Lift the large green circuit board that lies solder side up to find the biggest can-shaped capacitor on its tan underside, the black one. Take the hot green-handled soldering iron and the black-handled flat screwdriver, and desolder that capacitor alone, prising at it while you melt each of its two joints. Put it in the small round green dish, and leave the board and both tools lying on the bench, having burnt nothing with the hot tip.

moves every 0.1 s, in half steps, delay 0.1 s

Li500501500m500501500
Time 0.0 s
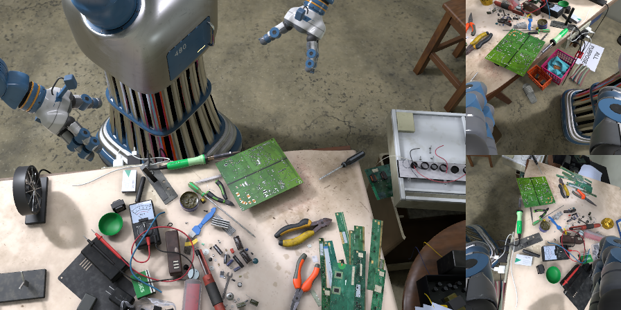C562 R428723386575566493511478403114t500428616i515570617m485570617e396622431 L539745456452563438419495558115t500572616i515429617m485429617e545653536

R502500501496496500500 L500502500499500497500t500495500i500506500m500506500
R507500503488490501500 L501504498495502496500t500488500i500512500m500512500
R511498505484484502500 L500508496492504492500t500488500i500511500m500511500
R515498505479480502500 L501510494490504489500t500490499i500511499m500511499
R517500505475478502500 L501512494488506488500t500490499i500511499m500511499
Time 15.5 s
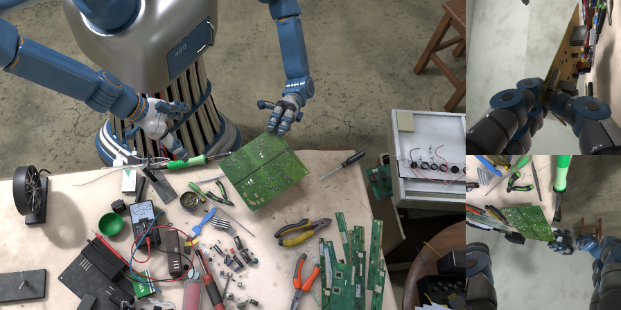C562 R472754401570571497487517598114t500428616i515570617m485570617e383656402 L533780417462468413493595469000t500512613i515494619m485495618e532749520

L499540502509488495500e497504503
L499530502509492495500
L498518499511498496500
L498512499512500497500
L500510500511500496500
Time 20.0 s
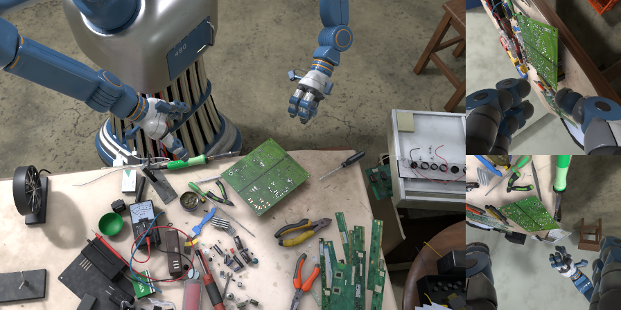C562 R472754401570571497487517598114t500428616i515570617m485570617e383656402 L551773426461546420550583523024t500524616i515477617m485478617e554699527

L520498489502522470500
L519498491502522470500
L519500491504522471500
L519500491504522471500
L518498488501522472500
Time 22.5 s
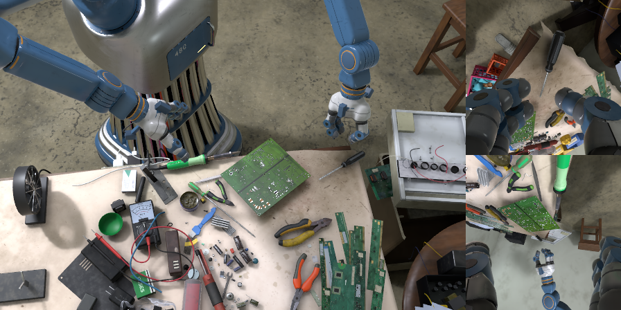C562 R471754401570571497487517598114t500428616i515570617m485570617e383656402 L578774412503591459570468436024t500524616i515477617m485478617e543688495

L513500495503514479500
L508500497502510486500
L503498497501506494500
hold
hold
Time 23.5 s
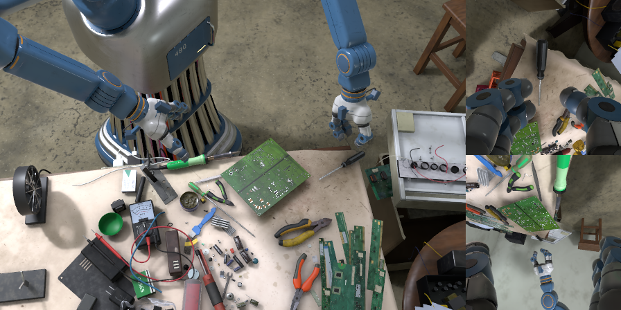C562 R472754401570571497487517598114t500428616i515570617m485570617e383656402 L581773411511591459558461429028t500531618i515480617m485480617e542688493

Lt500510502i500503500m500503500
Lt500510501i500503500m500503500
Lt500510501i500503500m500503500
Lt500510500i500503500m500503500
Lt500510500i500503500m500503500
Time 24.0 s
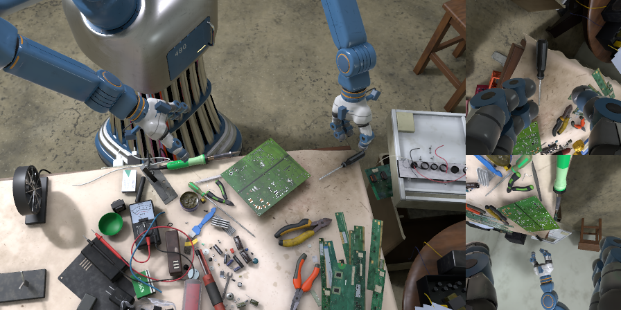C562 R472754401570571497487517598114t500428616i515570617m485570617e383656402 L581773411511591459558461429039t500545620i515483618m485484618e542688493

Lt500509499i500503500m500503500
Lt500508499i500503500m500503500
L501502503t500506498i500503499m500503499
L504522506t500506498i500503499m500503499
L507544510t500506498i500503500m500503500e506540507
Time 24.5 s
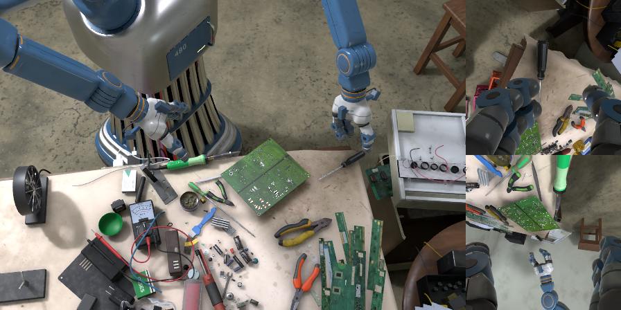C562 R471754401570571497487517598114t500428616i515570617m485570617e383656402 L581774411511591459558461429046t500556618i515487617m485488618e542688493

L510558513t500506498i500503499m500503499e504552506
L511560514i500503499m500503499e500554500
L508552508i500503499m500503499e494548499
L504542502i500503499m500503499e493548501
L503538499i500503499m500503499e492550503
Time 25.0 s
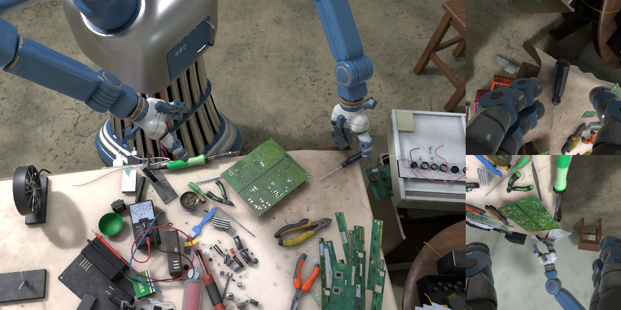C562 R471754401570571497487517598114t500428616i515570617m485570617e383656402 L583789414511591459558461428049t500563616i515491617m485491617e542701494

L500536496i500503499m500503499e489554504
L500526491498500499500i500503499m500503499e488558503
L502524495i500500501m500503499e485558504
L505522502500498500500m500503499e490540502
Lm500503499e496520500
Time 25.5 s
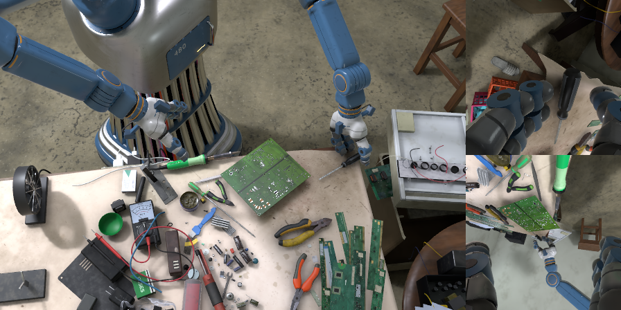C562 R471754401570571497487517598114t500428616i515570617m485570617e383656402 L584795413511590459558460429041t500563616i514502610m484498614e540715495

Lm501503499
Lm502503499
Li503502499m502503499
Li502501500m502503499
Lm500503499
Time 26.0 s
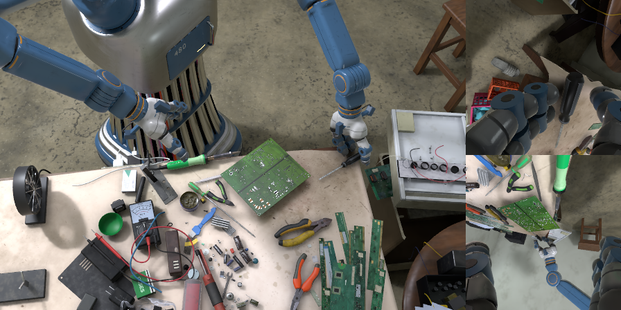C562 R471754401570571497487517598114t500428616i515570617m485570617e383656402 L584796413512591459559460429036t500563616i513506607m485503611e540717495

Li501498502m500503499
Lm499504498
Lm499503497
Li501498502m499503497
hold
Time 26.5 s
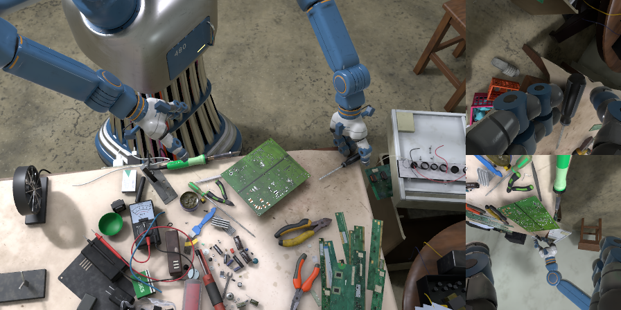C562 R471754401570571497487517598114t500428616i515570617m485570617e383656402 L584797413512590459559460429032t500563616i513509605m485508608e540717495

hold
L499504497
hold
hold
Lt500495500
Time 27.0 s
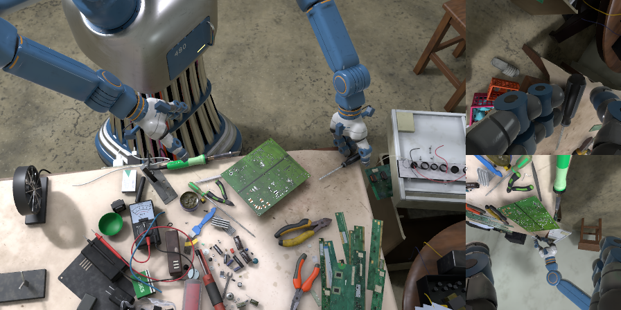C562 R471754401570571497487517598114t500428616i515570617m485570617e383656402 L585797413512590459559460429031t500563616i513510604m484509607e539718495

Lt500490502
Lt500490502
Lt500491501
Lt500491501i500498502
Lt500492501
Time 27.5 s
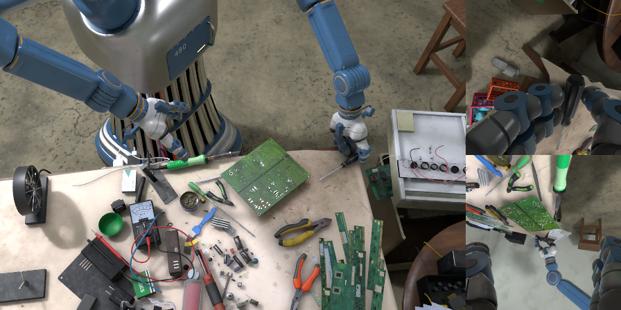C562 R471754401570571497487517598114t500428616i515570617m485570617e383656402 L585797413512590459559460429020t500552618i513510604m484509607e539718495

Lt500493501
Lt500493500
Lt500492500
Lt500492500
Lt500492499m500501499
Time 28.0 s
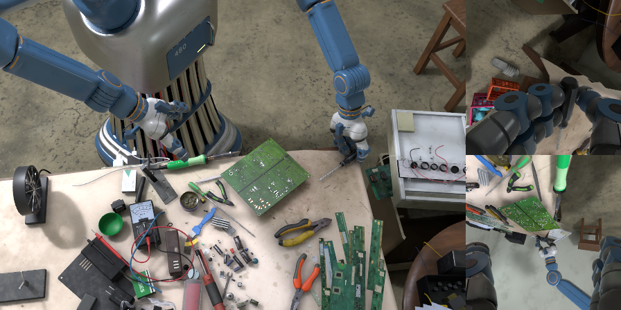C562 R471754401570571497487517598114t500428616i515570617m485570617e383656402 L585797413512590459559460430013t500545619i513510604m484509608e539718495

Lt500492499m499502498
Rt500498499i500501499m500501499 Li500499501
Rt500497498i500492503m500492503
Rt500497497i500483505m500483505
Rt500498498i500490504m500490504
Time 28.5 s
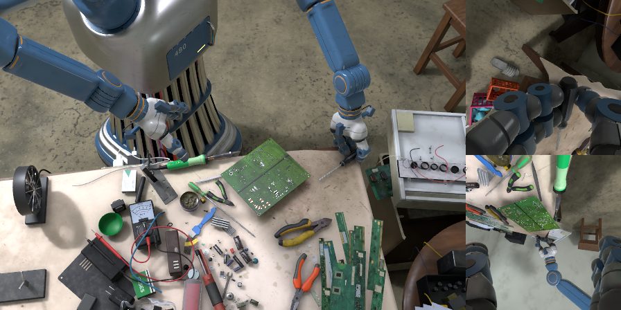C562 R471754401570571497487517598114t500427615i515567618m485567618e383656402 L585797413512590459559460430012t500544618i513509605m484509608e539718495

Rt500503500i500487504m500487504
Rt500507502i500483503m500486503
Rt500508502i500482502m500484502
Rt500508502i500482501m500484502
Rt500506501i500484500m500486501
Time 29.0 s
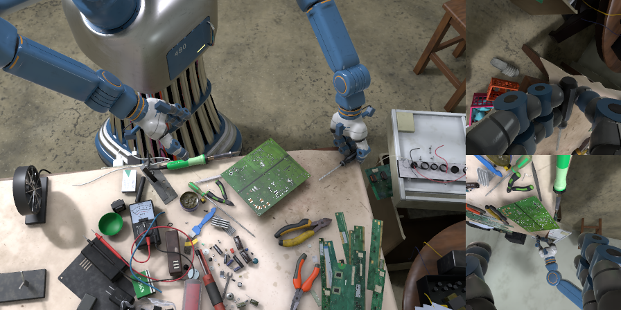C562 R471754401570571497487517598091t500432615i515545624m485547624e383656402 L585797413512590459559460430012t500544618i513509605m484509608e539718495

Ri500485499m500486500
Ri500485498m500486499
Ri500486498m500486499
Ri500487498m500487498
Ri500488497m500487497 L496502498
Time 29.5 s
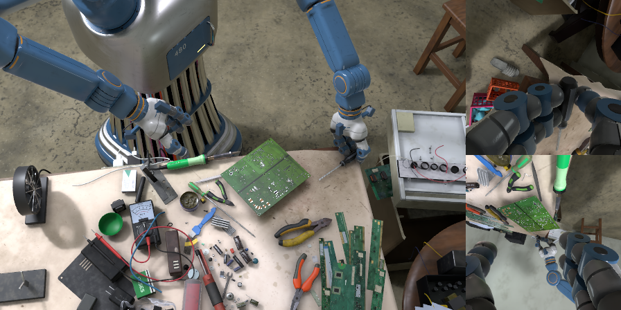C562 R471754401570571497487517598067t500437616i515525623m485528624e383656402 L585797413512590459559460430012t500544618i513509605m484509608e539718495

Ri500487496m500486496 L496484498
Ri500487495m500487496 L495468498500498500500
Ri500488495m500488496 L488470497500488500500
Ri500488494m500488495 L478486495500478500500i500502498
Ri500489494m500488495 L474496491500472500500
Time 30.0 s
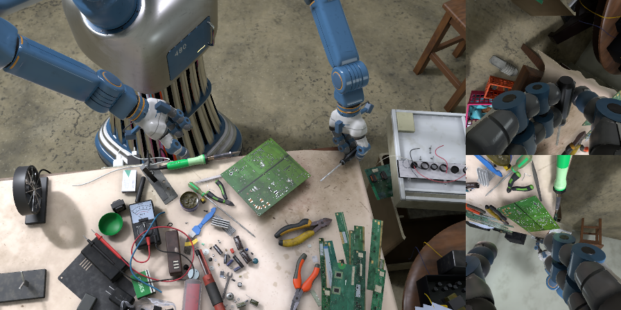C562 R472754401570571497487517598049t500437616i515508617m485511619e383656402 L583792412515590460563460433011t500542618i513507607m483509608e542713497

Ri500489494m500488494 L470498489500468500500
Ri500489493m500488493 L470498489500466500500t500494499
Ri500490492m500488491 L470498489500464500500e490484478
Ri500490491m500491492 L468498488500464500500e486486476
Rm500494495 L467498490500466500500
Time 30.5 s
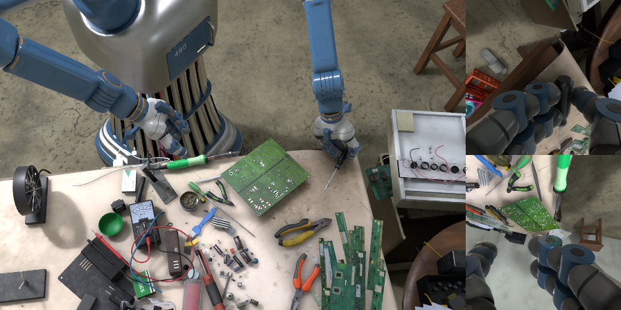C562 R471754401570571497487517598034t500437616i515493608m485494610e383656402 L574792409527590467581460456010t500541618i513507607m483509608e541705493

L470498489500466500500
L470500489500464500500
L468500488500464500500
L469498491500466500500
L475498493500472500500
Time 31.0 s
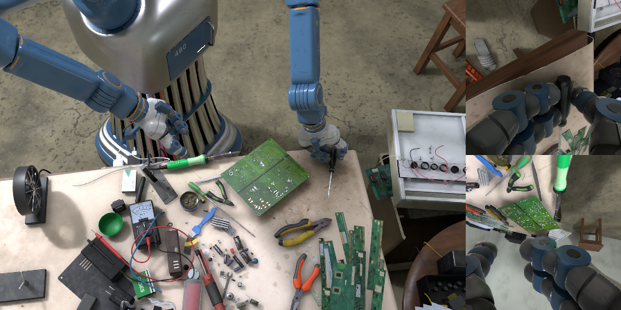C562 R472754401570571497487517598029t500437616i515488603m485490607e383656402 L566792406536590477590460485010t500541618i513507607m483509608e535703485

L479500493500478500500
L485508494500484500500
L491516496500490500500
L496522500
L499520502
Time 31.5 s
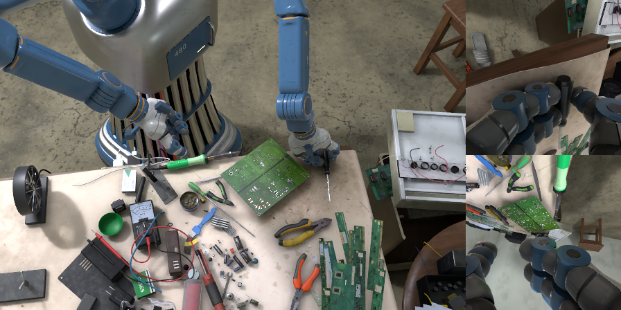C562 R471754401570571497487517598029t500437616i515488603m485490607e383656402 L562794404540590484592460500010t500541618i513507607m483509608e530704479

L499512502
hold
hold
Lt500507499i500500501m500499500
Lt500510500
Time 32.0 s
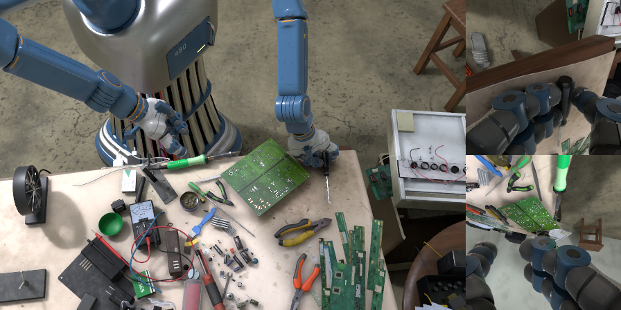C562 R471754401570571497487517598029t500437616i515488603m485490607e383656402 L562796405540590483591459501011t500541618i513507606m483509607e529706478

Lt500510500i500499500m500500501
L502502501t500510499i500499500
Lt500510499
Lt500510498
Lt500509498m500500499
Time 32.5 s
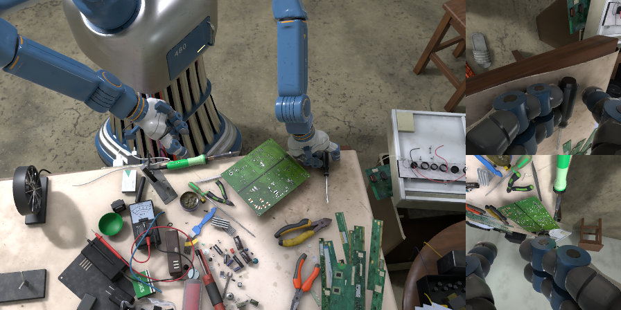C562 R471754401570571497487517598029t500437616i515488603m485490607e383656402 L561797405540590483592460500025t500556617i513509605m483509609e529707478

Lt500507499m500500499
hold
Lt500504500
Lt500504499
Lt500504499
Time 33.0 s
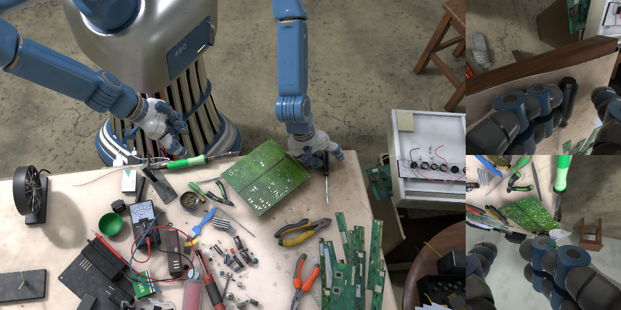C562 R471754401570571497487517598029t500437616i515488603m485490607e383656402 L561797405540590484592460500034t500565616i513509605m483509608e529707479

L500500500t500504499
L498494499
L496486500
L496478500
L497474501t500498501e511484509
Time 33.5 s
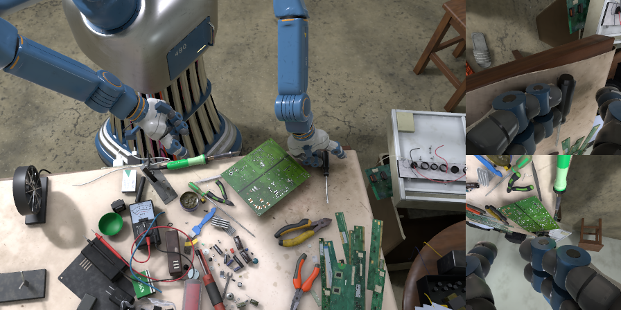C562 R472754401570571497487517598029t500437616i515488603m485490607e383656402 L561795405540590483592460500038t500569615i513508606m483509608e530705479

L498464499t500497501
L500456500t500496501
L498458499
L498466499
L498480499
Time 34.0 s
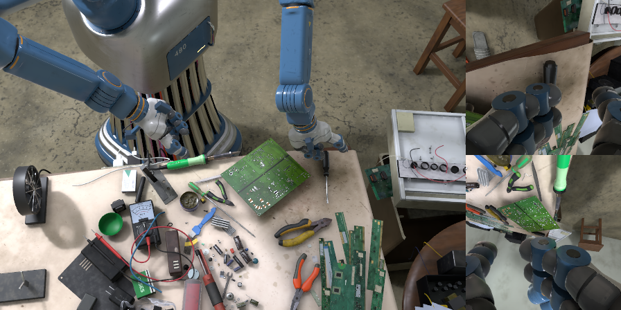C562 R471754401570571497487517598029t500437616i515488603m485490607e383656402 L561784404540590483592460500035t500566616i513507606m483509608e533698481

Lt500499500
hold
hold
hold
R503500508503498499500
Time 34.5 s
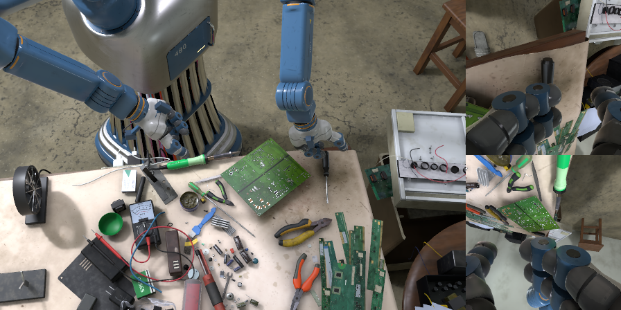C562 R471754401570571497487517598029t500437616i515488603m485490607e383656402 L561783404540590483592460500034t500564616i513507606m483509608e533696481

R507500518506494501500
R509500530510490502500
R510502542514488504500e514500493
R507504553516486507500e519500491
R505506559519482511500e520502489
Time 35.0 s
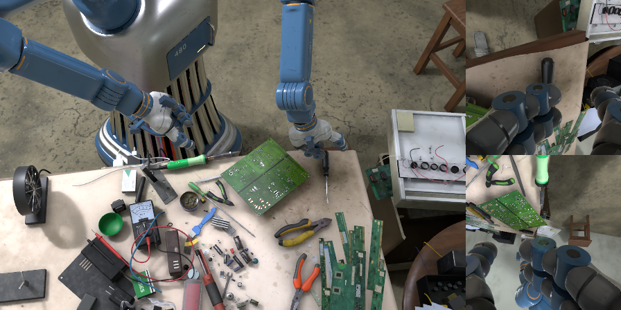C562 R474755408568572509479508597029t500437616i515488603m485490607e385657401 L561783404540590483592460500034t500564616i513507606m483509608e533696481

R498510563520482515500e521506487
R490516561516482523500e523506488
R480522561515480531500e528508486
R476524544507484534500e531506485
R474526528500490535500e532506486
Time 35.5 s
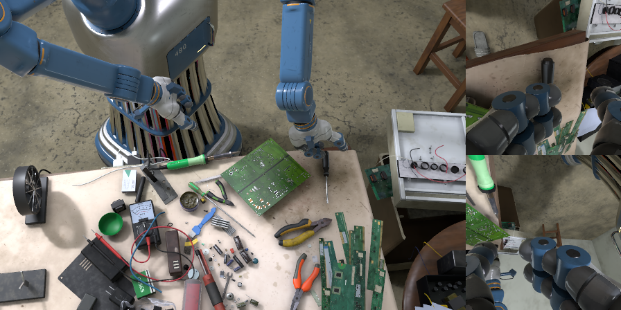C562 R471759424549581531463487592029t500437616i515488603m485490607e391658398 L561783404540590483592460500034t500564616i513507606m483509608e533696481

R473526512491494535500e532508488
R476524494481498533500e533506489
R486520476474504530500e538504488
R496516463468508523500e537506490
R507508455463512514500e535504491
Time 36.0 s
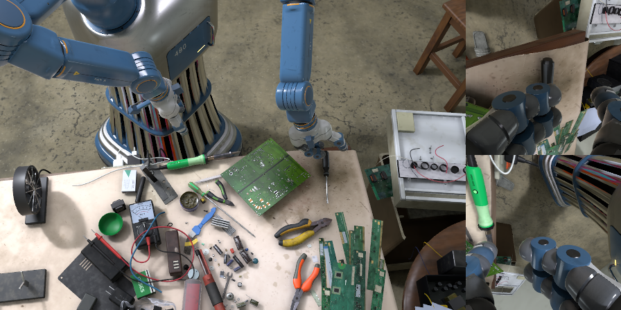C562 R466765423521596518466490593029t500437616i515488603m485490607e401660394 L561783404540590483592460500034t500564616i513507606m483509608e533696481

R519498452463516505500e534502493
R528492451464518497500e531502494
R534486454466518492500e528504495
R536480459469516486500e525504498
R536480468474514484500e521504496
